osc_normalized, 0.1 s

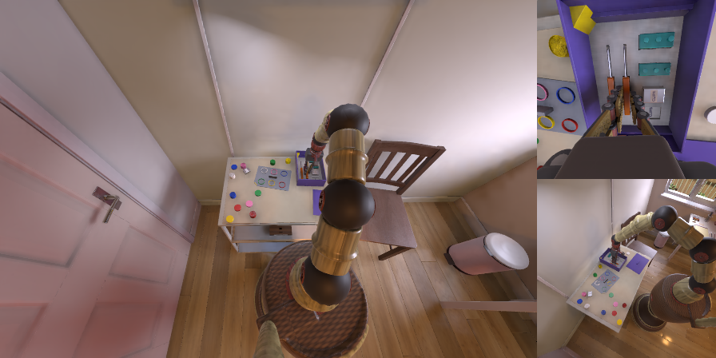R 577 -330 46, 2 7 -100, -42 -91 -7, 12. Base. Camera 45 158 951, 52 -22 -83, -38 -92 0

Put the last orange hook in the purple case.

[0.004, -0.005, 0.001, -0.006, 0.003, 0.000, 0.87, 0.000, 0.000, 0.000]
